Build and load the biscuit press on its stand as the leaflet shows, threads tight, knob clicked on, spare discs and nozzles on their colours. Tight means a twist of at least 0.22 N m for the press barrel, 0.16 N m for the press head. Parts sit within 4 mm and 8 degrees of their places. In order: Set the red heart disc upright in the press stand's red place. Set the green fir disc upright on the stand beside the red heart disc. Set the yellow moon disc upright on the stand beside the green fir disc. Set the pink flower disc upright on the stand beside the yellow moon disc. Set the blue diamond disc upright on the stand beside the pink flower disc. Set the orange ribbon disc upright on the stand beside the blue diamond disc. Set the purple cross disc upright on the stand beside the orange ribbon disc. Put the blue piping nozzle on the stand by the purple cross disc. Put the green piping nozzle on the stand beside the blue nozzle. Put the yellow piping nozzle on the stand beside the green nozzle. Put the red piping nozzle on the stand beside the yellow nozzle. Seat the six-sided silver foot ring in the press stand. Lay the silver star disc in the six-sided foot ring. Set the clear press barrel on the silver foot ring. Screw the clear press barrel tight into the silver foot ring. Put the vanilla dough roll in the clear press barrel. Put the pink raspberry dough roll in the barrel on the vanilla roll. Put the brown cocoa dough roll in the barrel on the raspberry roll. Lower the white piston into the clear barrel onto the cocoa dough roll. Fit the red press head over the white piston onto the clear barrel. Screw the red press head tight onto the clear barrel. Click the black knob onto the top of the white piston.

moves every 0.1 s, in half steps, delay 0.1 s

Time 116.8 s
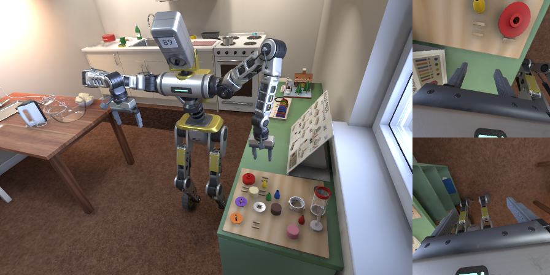C536 R396634470500600500406500534110e346592520 L549691455508599494408510539060e560570483

L449500402480498511500
L447500403480498513500
L445500403478500512500
L444498400478500512500e508548467
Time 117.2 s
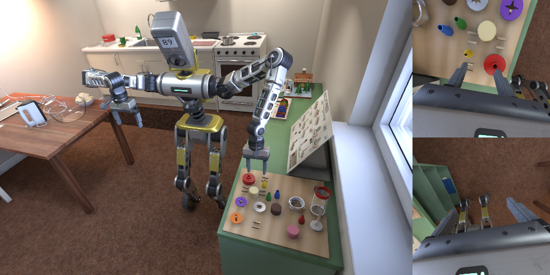C536 R396634470500600500406500534110e346592520 L537691434500598479407508537060e566580478

L444498400480498513500e497544460
L445498403480498513500e489540457
L446498405480500513500
L446498405480500513500
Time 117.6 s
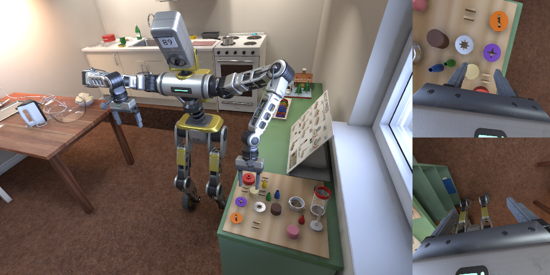C536 R396634470500600500406500534110e346592520 L525691413492593464406505535060e565589470

L445498403480500513500e455518447
L447500410480500511500e451516448
L455500426483500510500e463518462
L467498449488500507500e476518474
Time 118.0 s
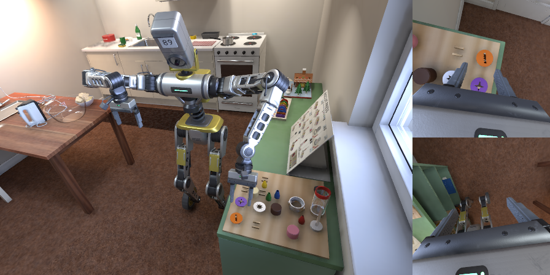C536 R396634470500600500406500534110e346592520 L514691392484586451406502533060e557594459

L481500472e487512486
L491500487498502501500e497508495
Le499504498
hold
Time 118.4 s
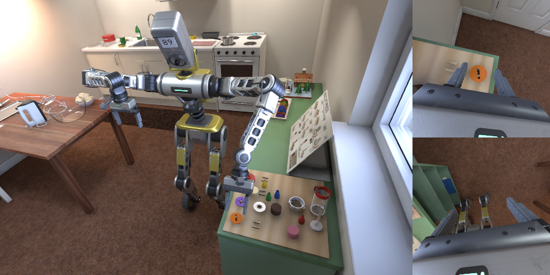C536 R396634470500600500406500534110e346593520 L509690385482583447406500533060e553597456

hold
hold
hold
L500508500499504502500
L500516500498506501500
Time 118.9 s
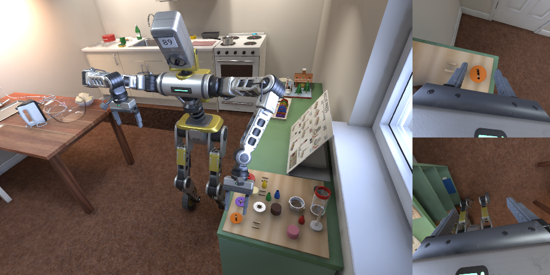C536 R396634470500600500406500534110e346592520 L509690384481582447406500534060e553596455

L500528500498510499500
L500534500500512500500
L500538500500512500500
L500536500
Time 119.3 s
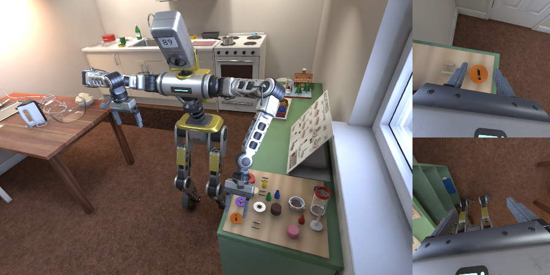C536 R396634470500600500406500534110e346592520 L509695384478582447408500539060e553600454

L499526502499504502500e498520493
L500516500e492506493
L500510500500500500500e490502493
Le493498496
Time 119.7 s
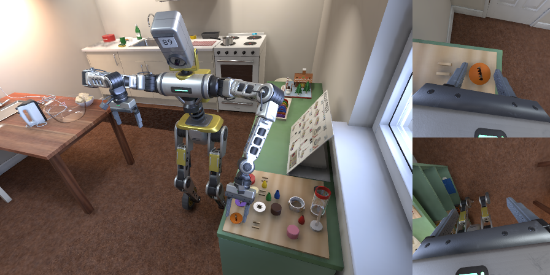C536 R396634470500600500406500534110e346593520 L509702385475582448410500544060e552603453

hold
hold
hold
L500500500500500500497
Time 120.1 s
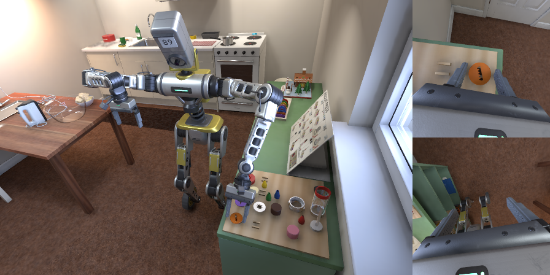C536 R396634470500600500406500534110e346592520 L509702385475582448410500543060e551603452

hold
L500500500500500500497
hold
L500500500500500500497
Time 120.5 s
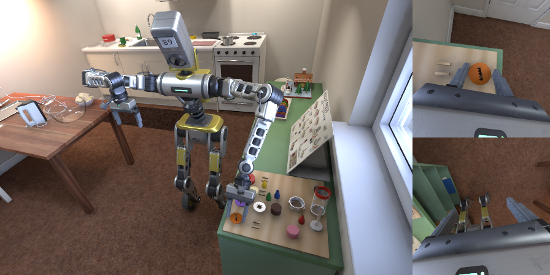C536 R396634470500600500406500534110e346592520 L509702385475582448410500543055e551603452

hold
L500500500500500500497
hold
L500500500500500500497
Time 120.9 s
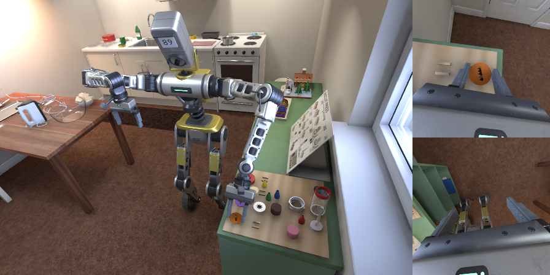C536 R396634470500600500406500534110e346592520 L509702385475582448410500543049e551603452

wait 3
L500492500
L503484505
L511474520504500495500
L527470537509500490500
L543474560515502486500
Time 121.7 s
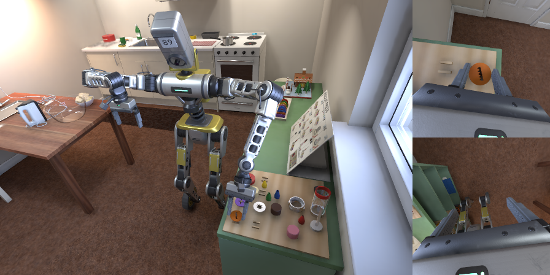C536 R396634470500600500406500534110e346592520 L510699386476583449410501543049e551599453

L558482581520502483500
L565486592523502479500
L564488587521502479500
L549492566515500484500
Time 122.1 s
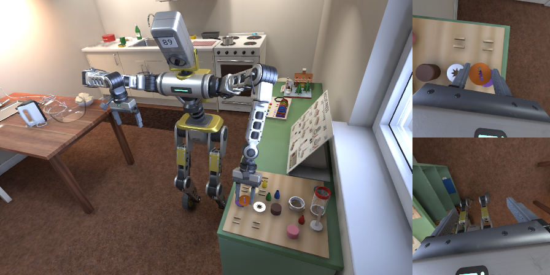C536 R396634470500600500406500534110e346592520 L521695402486591460411506545049e543582456

L535494545510500488500e497478516
L527496535509500492500e537494523
L522498538510500493500e545500525
L523498536510502493500e539500524
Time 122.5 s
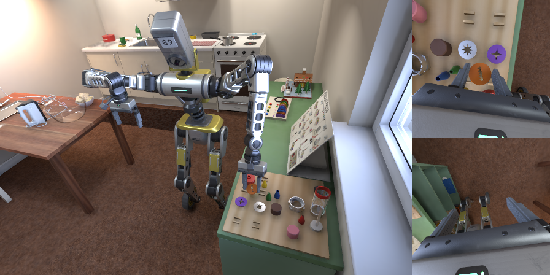C536 R396634470500600500406500534110e346592520 L529693412494594467412510546049e542575460

L528496541511502491500e541498531
L543492560514500487500e556498545
L548490570515502484500e560500553
L540492557512502487500e542498541
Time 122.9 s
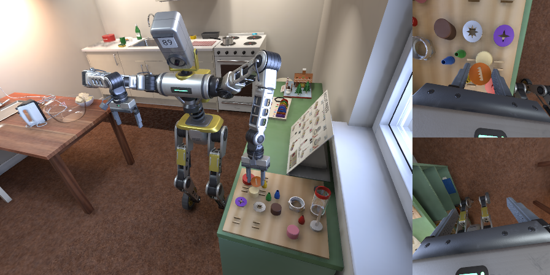C536 R396634470500600500406500534110e346593520 L537692423501597476413513547049e552575468

L525496534509500492500
L510498515
hold
hold
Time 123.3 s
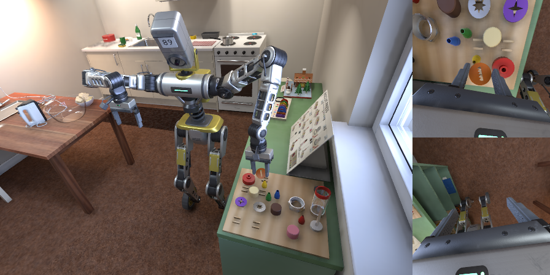C536 R396634470500600500406500534110e346593520 L543690432507598483414515549049e557574474

hold
B494500500
B480500501
B463500502
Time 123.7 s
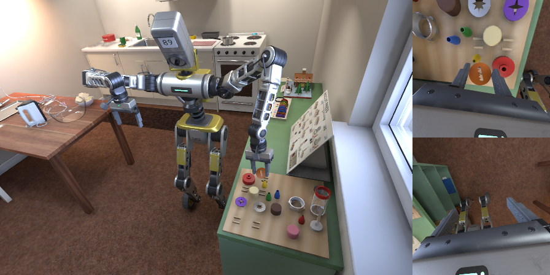C536 R397635471500600500406500534110e346593521 L543690433507598483414515549049e557574474

L503498505500500500500 B451500503
B447500503
B451500503
B461500502
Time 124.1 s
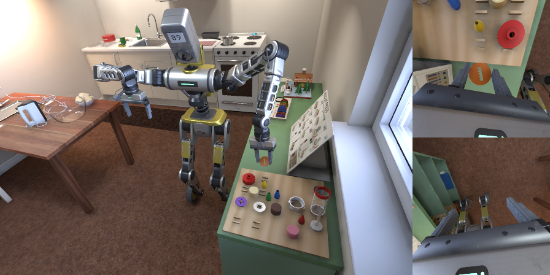C536 R405634491500600500406500533110e352593538 L551690454508598483414515548049e564574492

B475500501
hold
hold
hold
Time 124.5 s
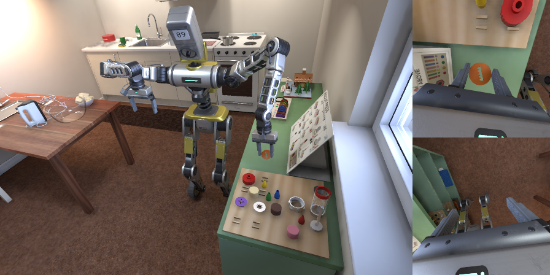C536 R408634500500600500406500533110e357593549 L555690463508598483414515548049e569574504

hold
hold
hold
hold
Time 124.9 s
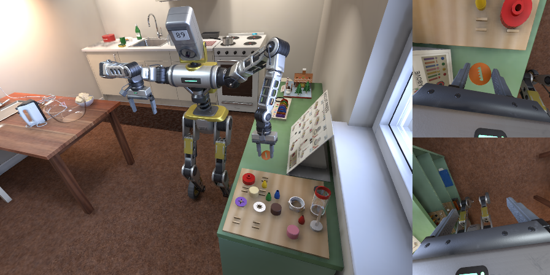C536 R408634499500600500406500533110e356593548 L555690462508598483414515548049e568574504

L506500516505500497500e512504510
L515500536509500496500e521504521
L528500562515498492500e514492525
L536500585520498489500e502482523
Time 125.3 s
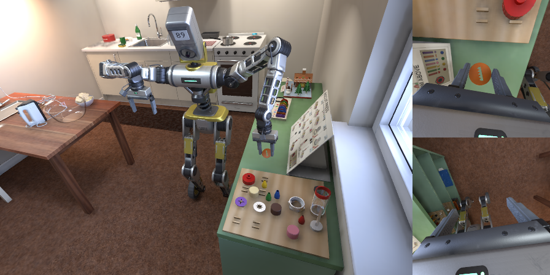C536 R408634499500600500406500533110e356593548 L556690465509599486414515548049e571575506

L541498602525498486500e510486530
L543498608527498485500e507486527
L544500607527498487500e499486518
L545498605527498487500e504492522
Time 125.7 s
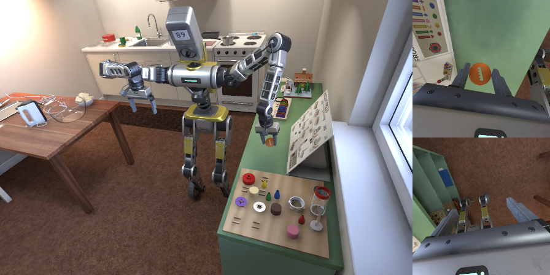C536 R408634499500600500406500533110e356592548 L566690489520598506414514550049e572572512

L544496607527498485500e504494516
L543498608527498485500
L544498607527498487500
L544496607526496489500
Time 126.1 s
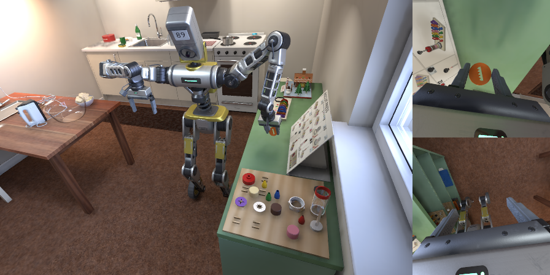C536 R408634499500600500406500533110e356592548 L575690512529592525415513551049e572570515

L544496607528494489500
L544496607529492492500
L543496604529490494500e502518478
L541496603527490493500e503524470
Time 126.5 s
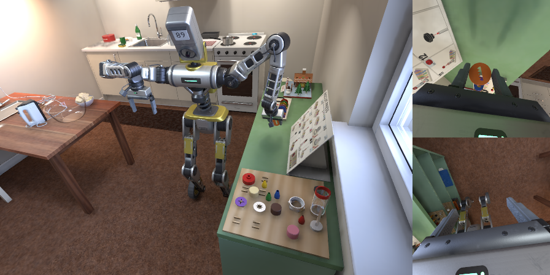C536 R408634499500600500406500533110e356592548 L585689535533583544413508549049e572571513

L543496604527492493500e510532474
L545494605527492493500
L543494604527490493500
L540494599527490493500
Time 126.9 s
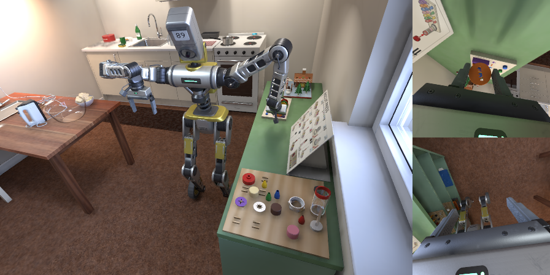C536 R408634499500600500406500533110e356593548 L594688557533571562410503544049e574577508

L535496587523492494500
L527496570518494495500
L518498545511496497500
L508498521507498498500
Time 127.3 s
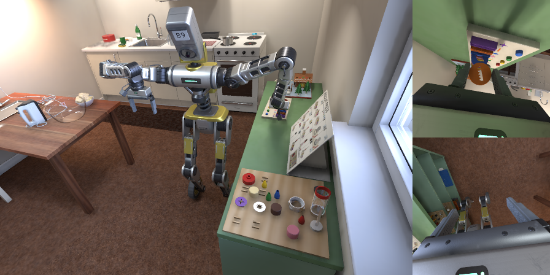C536 R408634499500600500406500533110e356593548 L601687575532559574408500539049e580587507

L502500507
hold
hold
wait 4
L502506499
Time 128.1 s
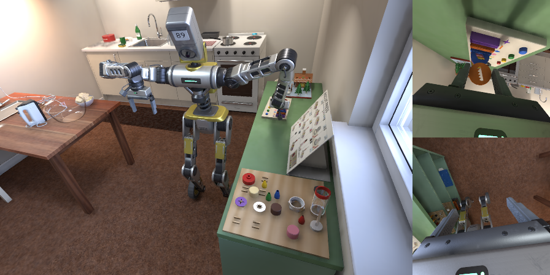C536 R408634499500600500406500533110e356593548 L602687576532558575408500539049e581589507

L505514497
L507524498
L507530498
L503530497
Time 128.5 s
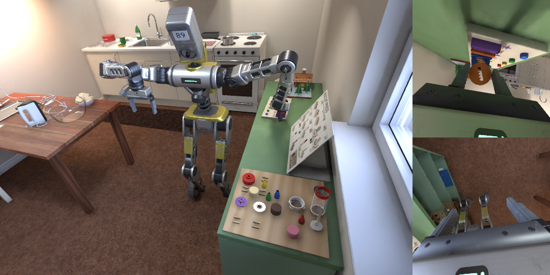C536 R408634499500600500406500533110e356593548 L603691576532558575408500539049e583591508

L501526498
L500522500498502499500
L500520500
L500514500
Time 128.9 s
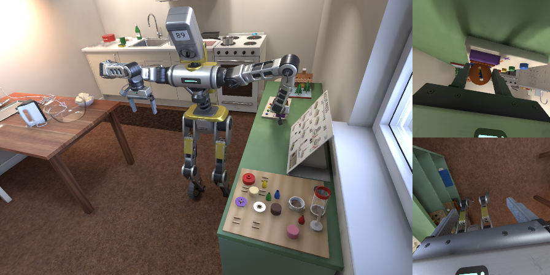C536 R408634499500600500406500533110e356593548 L603696576532558575408500540049e585596509

L500508500
L500504500
hold
hold
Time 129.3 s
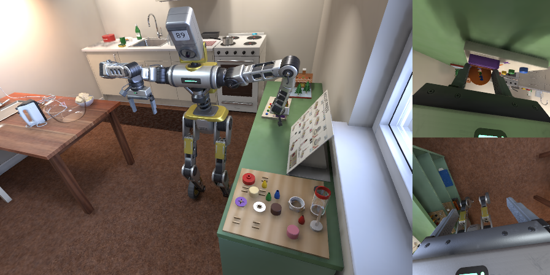C536 R408634499500600500406500533110e356593548 L603698576533558575408501540049e586598510

L500500500499500502511
hold
hold
hold
L500498500
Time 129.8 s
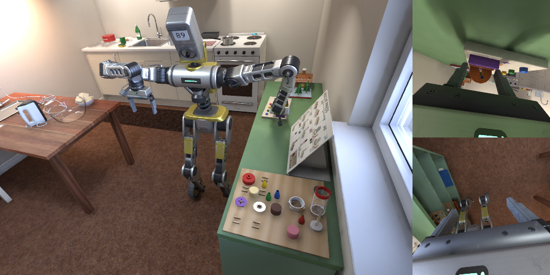C536 R408634499500600500406500533110e356593548 L603698576532559574408500540060e586598510

L500492500
L500482500
L498464499
L497448495
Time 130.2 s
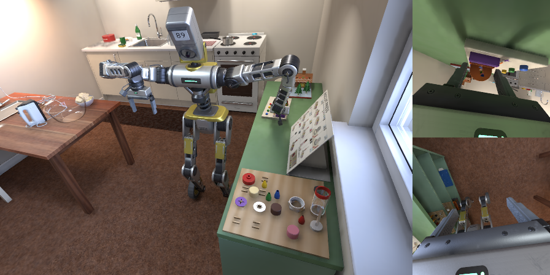C536 R408634499500600500406500533110e356593548 L603697576532559574408500540060e585596509

L490446478494500500500
L477458458487500502500
L465480434480500505500
L456498416475500507500
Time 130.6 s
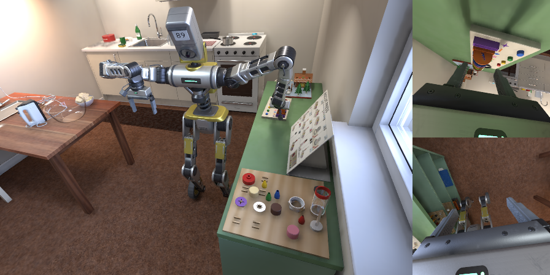C536 R408634499500600500406500533110e356593548 L601686571532562571408501540060e578584506

L450506406473502507500
L449508404471502506500
L449508402471502508500
L449508402471500508500
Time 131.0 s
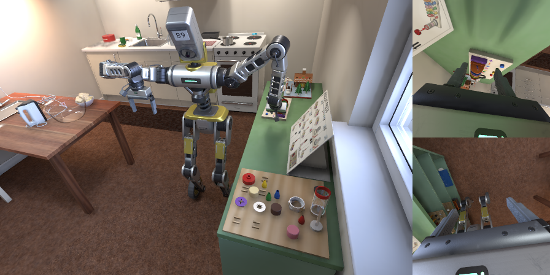C536 R408634499500600500406500533110e356593548 L592686554530575559409504541060e570573508

L449508402471500508500
L449508402471500506500e506482535
L449508404471498506500e524494547
L450508406471496506500e537506550
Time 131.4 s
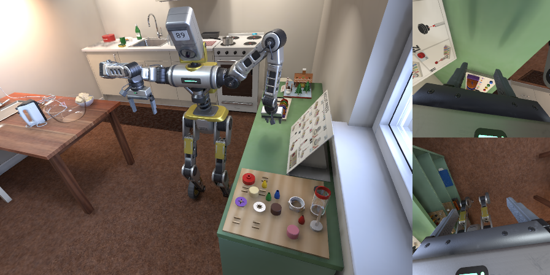C536 R408634499500600500406500533110e356593548 L580687530526588539409509540060e568567513

L451506404471496506500e534514535
L450506400471496506500e524516511
L450504400471496506500e518518497
L447504401471496508500e517524490
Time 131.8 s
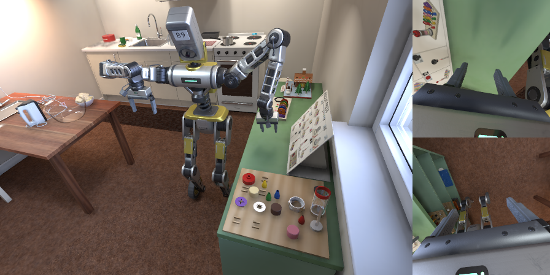C536 R408634499500600500406500533110e356593548 L569688510521596520407513535060e574569520

L447504401471496508500e518530487
L449504402471494508500e520536483
L450504400471492508500e521542477
L449504402472492509500e522550473
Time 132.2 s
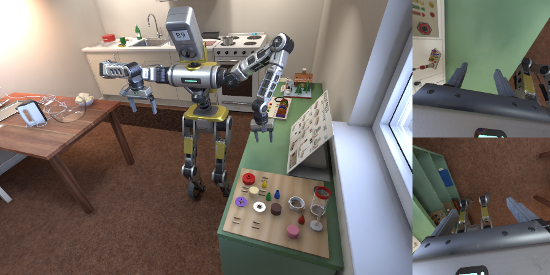C536 R408634499500600500406500533110e356593548 L557689488515599500405514528060e578575517

L447504401472492509500e524556474
L449502402472492509500e519564470
L450500406472492509500e515566469
L454500414475492507500e506560466
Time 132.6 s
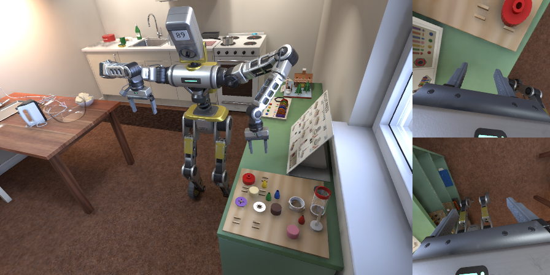C536 R408634499500600500406500533110e356593548 L546690467509598481403513519060e583587511

L467502434480494505500
L479502458486496504500
L489500480
hold
